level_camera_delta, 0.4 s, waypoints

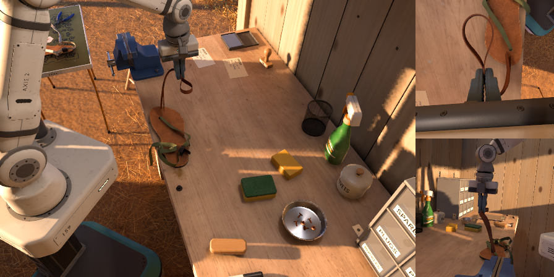R -84 673 840, -1 100 0, -95 -1 -32, 3. Camera 1748, 0 76 65, 100 0 0

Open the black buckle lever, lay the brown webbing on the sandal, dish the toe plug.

R500500500500500500498
